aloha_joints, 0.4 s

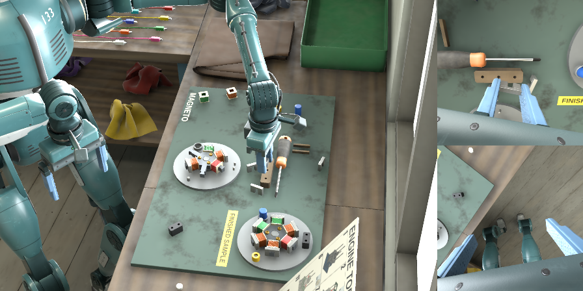R joints 101 31 -93 108 -80 90 -103, 408 -84 257, 0 0 -100, 0 -100 0, 110. L joints 90 54 -114 84 92 -66 55, 499 357 76, 1 1 -100, 44 -90 -1, 31. Torso joints 394. Base. Camera 1441 -524 1301, -58 46 -67, 65 76 -5
[1.572, 0.948, -1.983, 1.461, 1.602, -1.158, 0.968, 0.28, 1.763, 0.542, -1.617, 1.888, -1.397, 1.570, -1.800, 1.00, 0.394, 0.000, 0.000, 0.000]

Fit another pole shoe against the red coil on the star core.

[1.603, 1.056, -1.997, 1.859, 1.460, -1.187, 1.040, 0.00, 1.763, 0.542, -1.617, 1.888, -1.398, 1.570, -1.799, 1.00, 0.394, 0.000, 0.000, 0.000]
